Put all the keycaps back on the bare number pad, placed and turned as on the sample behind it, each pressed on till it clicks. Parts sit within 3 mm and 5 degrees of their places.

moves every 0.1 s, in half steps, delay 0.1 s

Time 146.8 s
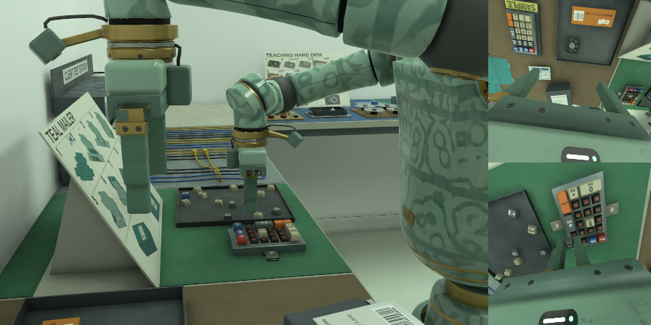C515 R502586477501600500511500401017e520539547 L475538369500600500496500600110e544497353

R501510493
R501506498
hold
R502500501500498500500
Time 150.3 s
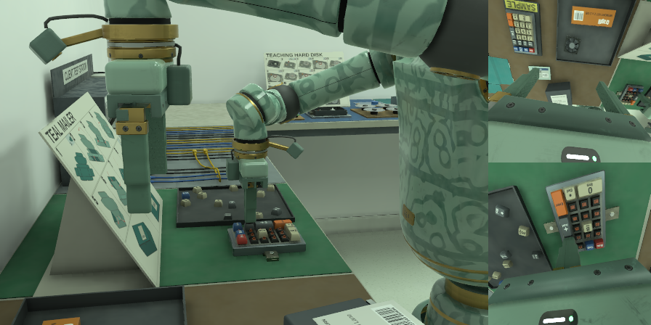C515 R502591475501600500514500401000e522544544 L475538369500600500496500600110e544497353

R502522501
R502522501
R502524501
hold
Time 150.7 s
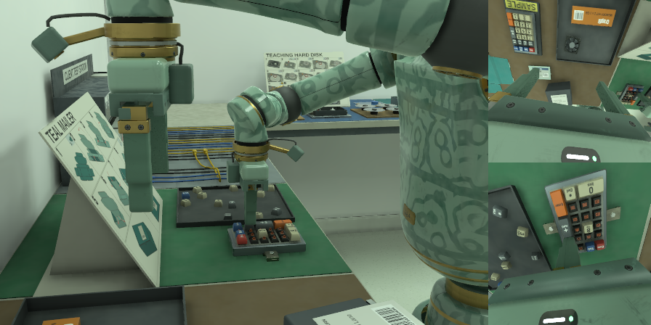C515 R502592475500600500514500401000e522545544 L475538369500600500496500600110e544497353

R500518500
R502506501
R502494501
R500480500
R501474498
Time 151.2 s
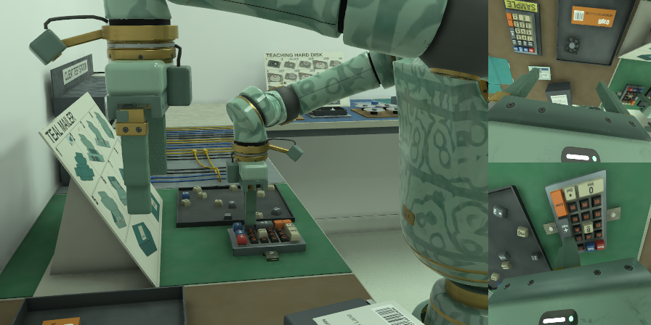C515 R502592475501600500514500401000e522544544 L475539369500600500496500600110e544497353

R503484500
hold
hold
hold
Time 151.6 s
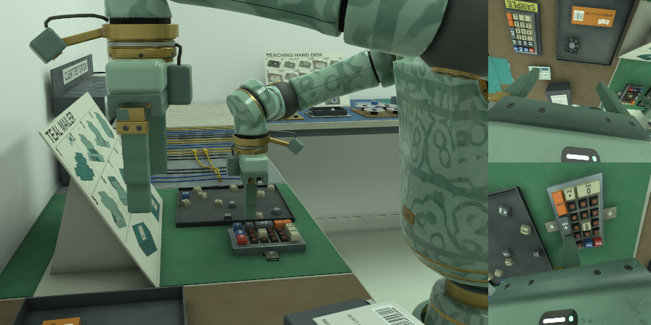C515 R503589475501600500514500401000e521542544 L475538369500600500496500600110e544497353

R498488517500500500525
R497480540500504500500
R492478573500516500500
R487482603500530500500
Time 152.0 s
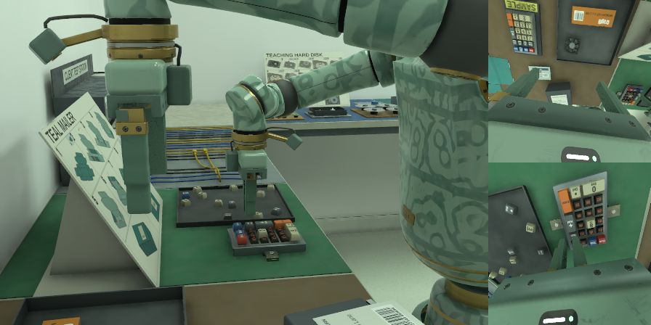C515 R502587479500600500513500401025e521540548 L475538369500600500496500600110e544497353

R484486624500550500500e538486605
R484494633500566500500
R485502638500576500500
R484506636500578500500
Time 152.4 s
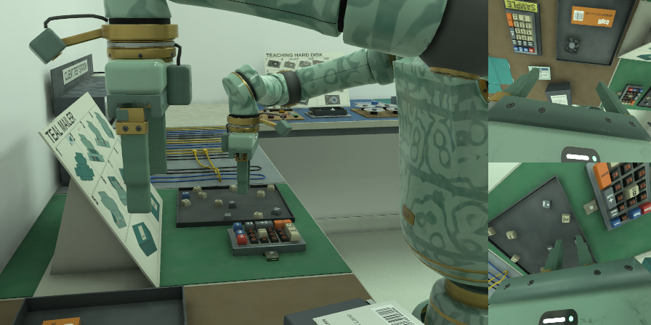C515 R499584503500600500479500402025e528537569 L475538369500600500496500600110e544497353

R484512630498580499500
R485516617498578499500
R488520599500572500500
R491522577501564498500
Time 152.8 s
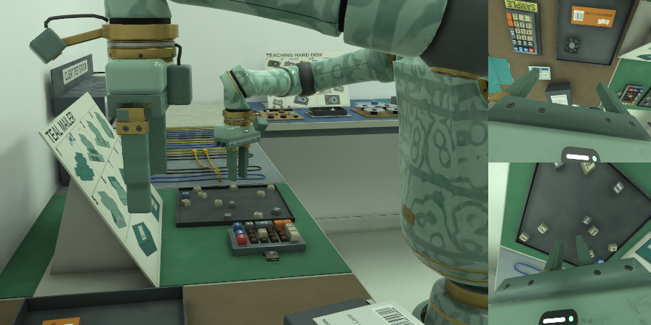C515 R496586531500600499429499430025e542533586 L475538369500600500496500600110e544497353

R495520554501548498500
R496518534502530501500
R498514517
R499510507500504500500
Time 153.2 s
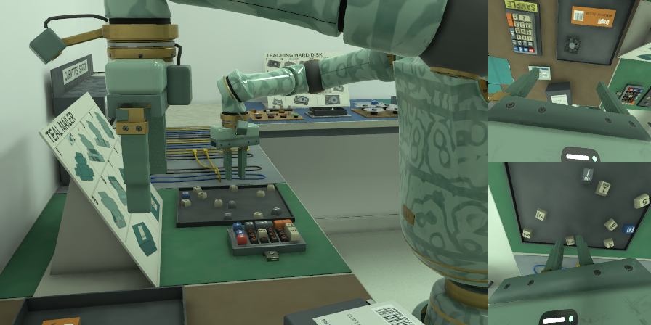C515 R494591543500600500409500459025e548532591 L475538369500600500496500600110e544497353

R500504503500500500500
R500502500
hold
hold
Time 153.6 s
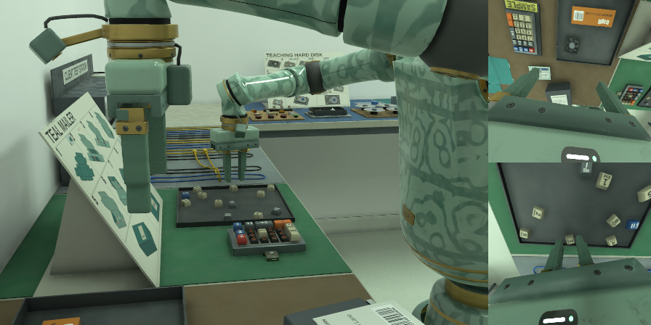C515 R494592544500600500408500461025e548533592 L475538369500600500496500600110e544497353

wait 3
R503508500
R503518500500498500500
R502524501
R500522500
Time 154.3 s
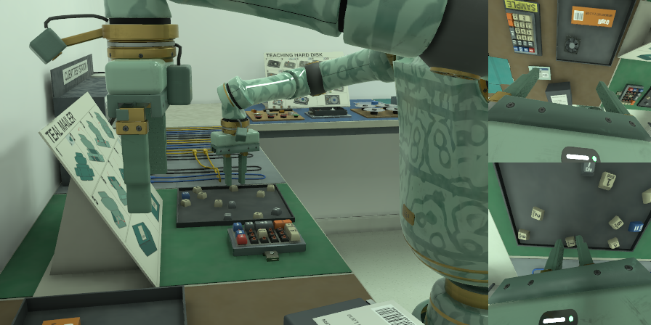C515 R494595544500600500408500460025e548534591 L475538369500600500496500600110e544497353

R500518500
R501512498
hold
hold
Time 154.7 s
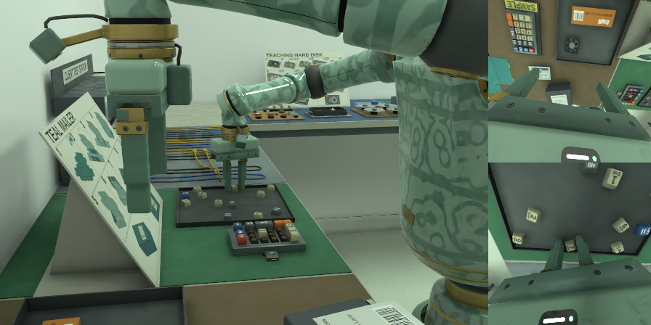C515 R494599544500600500408500460025e549536591 L475538369500600500496500600110e544497353

hold
R500500500500500500488
hold
hold
hold
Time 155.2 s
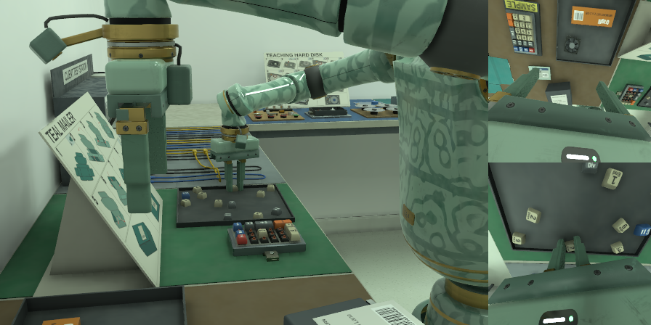C515 R494599544500600500408500460017e548536591 L475538369500600500496500600110e544497353

R501490496500500500494
R503476487
R508462464500502500500
R514456435500504500500
R517458408500506500500
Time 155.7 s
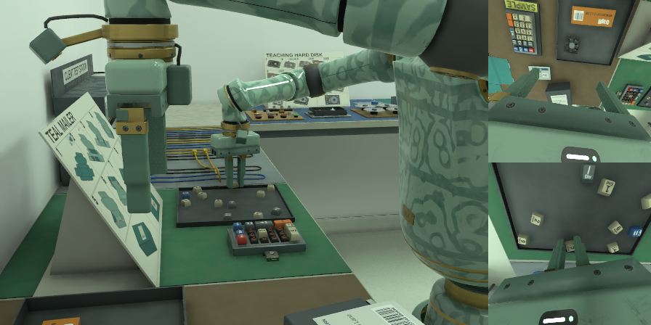C515 R495594541500600500408500461017e547534590 L475538369500600500496500600110e544497353

R521464388500508500500
R524472379500510500500
R523478377498510499500
R525484375498510499500
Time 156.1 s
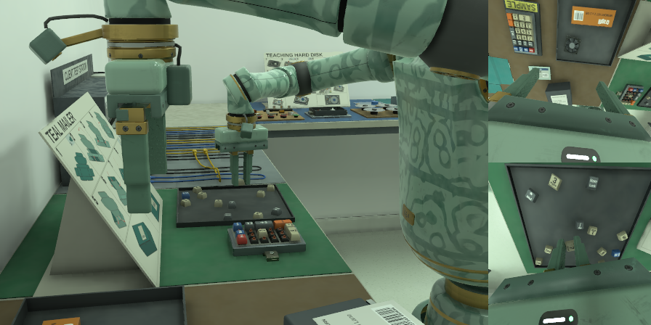C515 R499587518500600500406500466017e535533580 L475538369500600500496500600110e544497353

R525488375498512499500
R525492375499512502500
R525496375499512502500e457500395
R522500384499510502500e468504397
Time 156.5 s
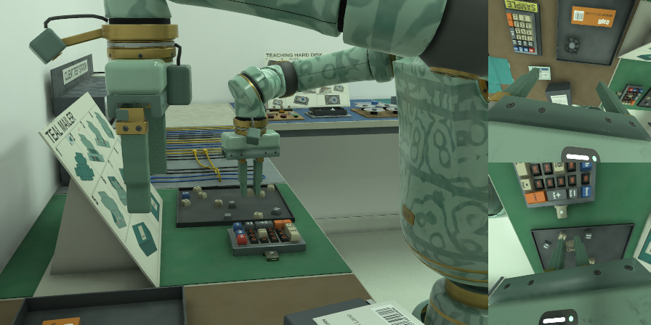C515 R503584492500600500404500474017e523531561 L475538369500600500496500600110e544497353

R519504394497510500500e477504405
R517508411497512500500e486506419
R515512428499510502500
R512512447499508502500
